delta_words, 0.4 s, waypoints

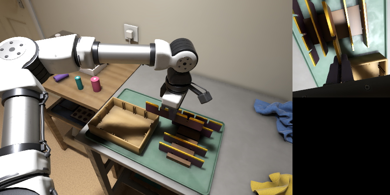R 93 455 385, 1 100 0, -45 1 -89, 4. Camera 575, 1 70 72, 100 -1 0

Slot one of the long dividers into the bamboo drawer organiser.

R left 157 down 16 away 54 tipaway 0 close 3
